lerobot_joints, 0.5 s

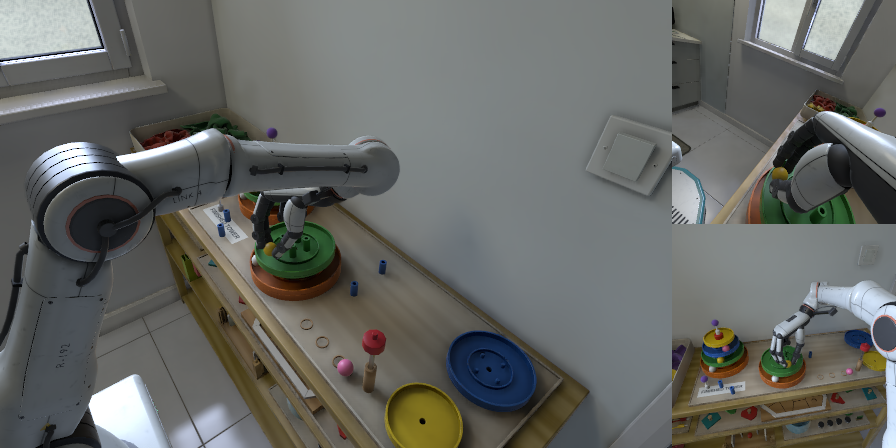R joints -1 21 87 2 119 -138, 503 163 121, -32 9 -94, -16 98 15, 18, tips 22 47 177, 33 85 177, 9 88 179, -15 61 79, -31 60 72. Torso joints 348. Base. Camera 215 -412 663, 49 62 -61, 79 -61 2
{"j1.pos": -1.4, "j2.pos": 21.1, "j3.pos": 87.2, "j4.pos": 1.9, "j5.pos": 118.9, "j6.pos": -138.3, "grip.pos": 13, "thumb_x.pos": 21.7, "thumb_y.pos": 46.7, "thumb_z.pos": 176.8, "index_x.pos": 33.2, "index_y.pos": 84.6, "index_z.pos": 177.2, "middle_x.pos": 8.5, "middle_y.pos": 87.7, "middle_z.pos": 178.7, "ring_x.pos": -14.7, "ring_y.pos": 61.3, "ring_z.pos": 79.3, "little_x.pos": -31.3, "little_y.pos": 60.0, "little_z.pos": 72.0, "t1.pos": 348.2, "forward.pos": 0.0, "left.pos": 0.0, "turn_left.pos": 0.0}

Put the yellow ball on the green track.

{"j1.pos": -2.3, "j2.pos": 22.2, "j3.pos": 87.9, "j4.pos": 4.6, "j5.pos": 117.1, "j6.pos": -136.8, "grip.pos": 2, "thumb_x.pos": 21.6, "thumb_y.pos": 58.4, "thumb_z.pos": 173.3, "index_x.pos": 32.5, "index_y.pos": 81.2, "index_z.pos": 176.1, "middle_x.pos": 9.1, "middle_y.pos": 80.8, "middle_z.pos": 176.0, "ring_x.pos": -15.0, "ring_y.pos": 61.8, "ring_z.pos": 78.9, "little_x.pos": -30.5, "little_y.pos": 59.5, "little_z.pos": 72.4, "t1.pos": 348.3, "forward.pos": -0.1, "left.pos": 0.0, "turn_left.pos": 0.0}
